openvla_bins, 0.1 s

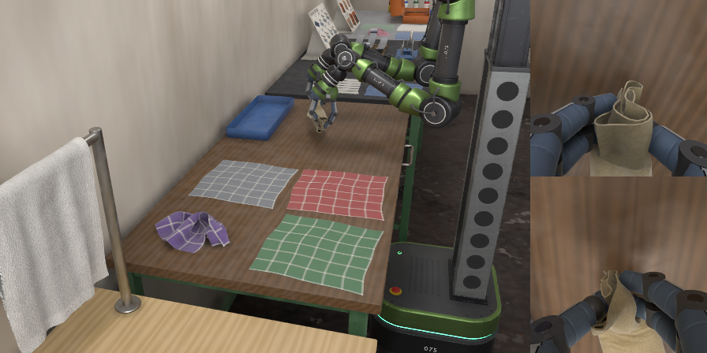R 206 -292 2023, -1 89 46, 98 10 -16, 0, tips 0 -6 146, 12 9 147, -12 11 147. L 204 -191 1822, -1 89 45, -100 -4 5, 1, tips 0 9 146, 12 -9 147, -12 -9 147. Base. Camera 1585, -3 -89 -45

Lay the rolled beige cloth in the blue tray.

121 124 134 128 132 130 0 128 128 128 128 128 128 128 128 128 119 125 134 128 128 128 0 128 128 128 128 128 128 128 128 128 128 128 128
